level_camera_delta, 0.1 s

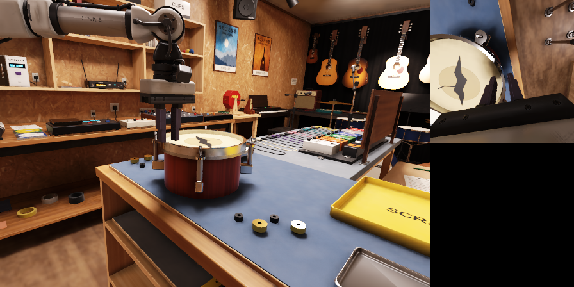R -100 112 510, 0 100 0, -73 0 -69, 24. Base. Camera 263, 1 24 97, 100 -5 0

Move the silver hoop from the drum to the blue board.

R500514500500500499476 B500500500
